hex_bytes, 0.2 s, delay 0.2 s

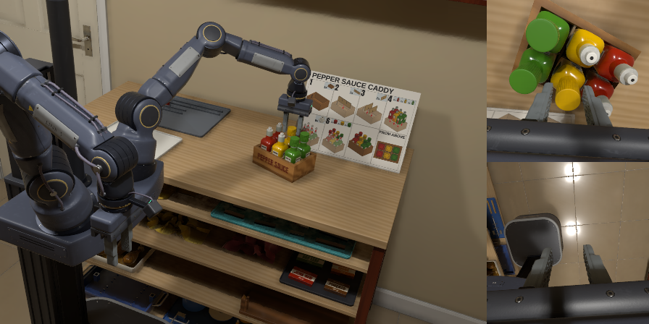R -204 721 834, 0 100 0, -38 0 -92, 40. L 230 821 1650, 0 100 0, -93 0 37, 39. Base. Camera 962, 4 50 86, 100 -7 0

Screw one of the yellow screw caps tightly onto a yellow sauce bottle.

800800800800800800A318037FC7FD7EC805325A5C800800800
